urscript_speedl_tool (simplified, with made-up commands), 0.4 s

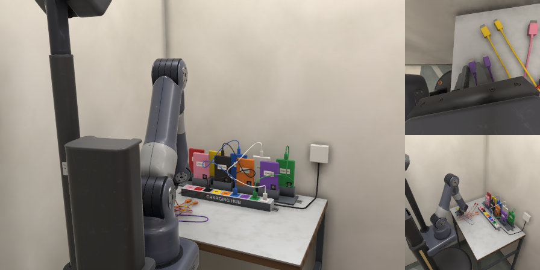R -218 575 1233, -61 78 12, 20 0 98, 18. Base. Camera 590, 0 22 97, 100 1 0

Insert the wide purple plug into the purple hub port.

speedl(in_tool([0.008, 0.001, -0.011, 0.00, 0.00, 0.00]), a=5)
rq_move(255)
set_base([0.000, 0.000, 0.000])
